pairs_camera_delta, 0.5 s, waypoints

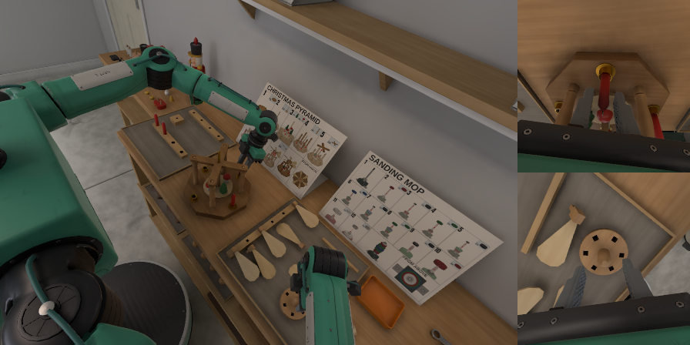R 112 336 652, -13 68 72, -6 72 -69, 50. L -66 -20 923, -45 70 56, 44 71 -54, 28. Base. Camera 773, 14 -65 -74

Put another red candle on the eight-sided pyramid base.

R: position x=+0 y=+0 z=+0 rotation rx=+0.2 ry=+0.1 rz=+0.6 | L: position x=+4 y=-61 z=-35 rotation rx=+0.5 ry=+0.6 rz=-0.3 grip=+14 | base forward=+0 left=+0 turn_left=+0.0
